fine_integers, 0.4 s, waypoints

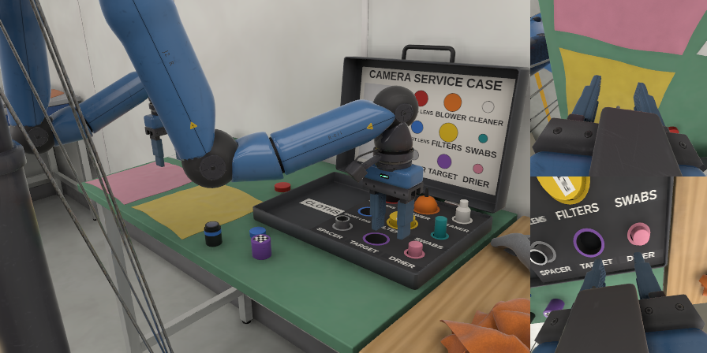R 429 -442 80, 0 0 -100, 1 -100 0, 44. L 336 180 104, 0 0 -100, 100 0 0, 51. Base. Camera -256 -894 498, 61 71 -36, 74 -67 -6
42862,-44171,7998,31390,173,46,4445,33638,17994,10358,-22220,-22204,59,5099,0,0,0

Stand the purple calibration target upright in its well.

38690,-36468,8004,31441,81,-30,5085,33612,18026,10362,-22226,-22209,59,5099,-2,4,-3
